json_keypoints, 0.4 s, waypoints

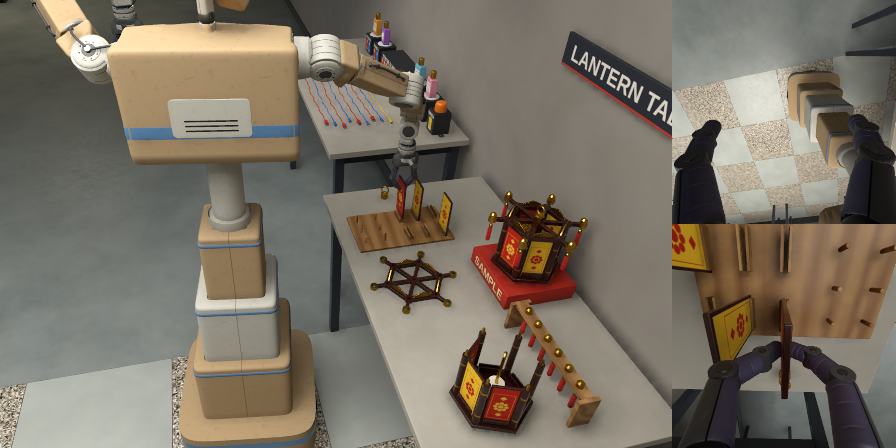R 265 -581 151, 0 0 -100, -15 99 0, 0, tips 0 -8 145, 0 9 145. L 352 280 572, 0 0 -100, 0 -100 0, 126, tips 0 75 146, 0 -74 147. Base. Camera -1310 -187 1231, 78 -8 -62, -8 -100 2
{"right": {"points": [265.1, -581.7, 271.0, 266.3, -591.4, 150.9, 263.3, -571.6, 151.0], "thumb": [0.0, -7.7, 144.7], "index": [0.0, 8.6, 145.4]}, "left": {"points": [352.3, 279.3, 691.7, 352.1, 206.5, 571.6, 352.0, 352.6, 571.9], "thumb": [0.0, 74.6, 146.0], "index": [0.0, -74.0, 146.6]}, "base": [0.0, 0.0, 0.000]}

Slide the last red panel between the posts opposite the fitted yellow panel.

{"right": {"points": [254.3, -587.3, 425.2, 255.7, -596.3, 305.1, 250.8, -576.9, 305.2], "thumb": [0.0, 9.9, 134.9], "index": [0.0, -18.9, 128.8]}, "left": {"points": [352.3, 279.6, 691.7, 352.1, 206.7, 571.5, 352.0, 352.8, 571.8]}, "base": [0.1, 0.1, 0.000]}
